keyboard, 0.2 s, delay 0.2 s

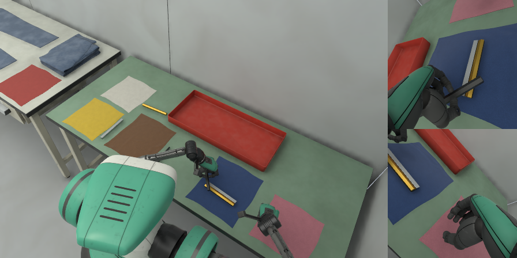R 311 1178 519, 1 100 0, 34 0 94, 27, tips 15 26 125, 21 67 126, 4 68 125, -13 68 121, -28 70 109. L 95 1224 754, -12 99 -3, -99 -12 -10, 3, tips 18 -33 107, 18 -58 109, 6 -45 63, -10 -43 56, -22 -42 51. Base. Camera 1274, 2 76 65, 100 -3 0

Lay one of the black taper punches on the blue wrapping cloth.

R> x1 L> d14 f1 s8 k2 q6 j2 x3
